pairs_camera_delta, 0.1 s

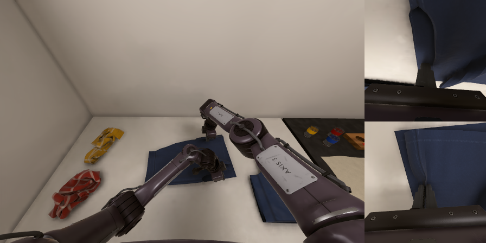R 162 113 838, 0 70 72, 8 72 -69, 4. L 206 276 684, 50 57 65, -8 -72 69, 0. Base. Head 0 46. Camera 1503, 0 -70 -72

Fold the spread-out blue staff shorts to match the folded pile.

R: position x=+0 y=+3 z=+3 rotation rx=+0.1 ry=-0.1 rz=+0.0 grip=+1 | L: position x=+0 y=+0 z=+1 rotation rx=-0.1 ry=+0.0 rz=+0.0 grip=+2 | base forward=+0 left=+0 turn_left=+0.0 | head pan=+0.0 tilt=+0.1
